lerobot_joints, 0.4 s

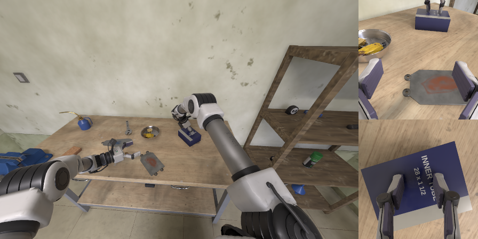R joints 110 16 59 138 56 112, 657 -508 78, -10 -46 -88, -98 21 0, 44. L joints 99 -15 58 101 -70 41, 682 -109 117, 11 -97 -19, -99 -12 1, 96. Torso joints 724. Camera 130 -50 674, 68 -45 -58, -56 -83 0
{"right_j1.pos": 109.8, "right_j2.pos": 16.4, "right_j3.pos": 58.8, "right_j4.pos": 138.3, "right_j5.pos": 56.3, "right_j6.pos": 112.5, "right_grip.pos": 45, "left_j1.pos": 98.8, "left_j2.pos": -14.8, "left_j3.pos": 58.4, "left_j4.pos": 100.6, "left_j5.pos": -69.6, "left_j6.pos": 41.1, "left_grip.pos": 100, "t1.pos": 724.2}

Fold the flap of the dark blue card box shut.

{"right_j1.pos": 111.9, "right_j2.pos": 16.4, "right_j3.pos": 60.3, "right_j4.pos": 137.5, "right_j5.pos": 56.7, "right_j6.pos": 113.0, "right_grip.pos": 87, "left_j1.pos": 98.9, "left_j2.pos": -14.8, "left_j3.pos": 58.5, "left_j4.pos": 100.7, "left_j5.pos": -69.7, "left_j6.pos": 41.0, "left_grip.pos": 100, "t1.pos": 724.0}
